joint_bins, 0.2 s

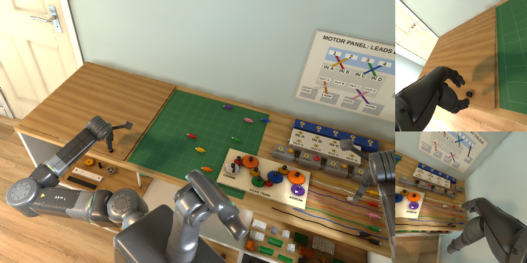R joints 122 41 -72 87 -101 97 -136, 563 -215 325, 0 0 -100, 100 0 0, 96, tips 15 -12 123, 21 106 124, 4 106 125, -13 107 122, -28 104 102. L joints 117 128 -96 122 56 -80 54, 240 629 61, 1 0 -100, -50 -87 0, 36, tips 15 -21 124, 24 -72 125, 7 -72 125, -9 -40 66, -21 -39 59. Torso joints 179. Base. Camera -156 -222 1058, 51 47 -72, 71 -71 4

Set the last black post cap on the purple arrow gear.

128 128 128 128 128 128 128 255 128 128 128 128 128 128 128 128 128 128 128 128 128 128 128 127 131 121 128 124 135 130 97 128 128 128 128 128 128 128 128 128 128 128 128 128 128 128 128 128 128 128
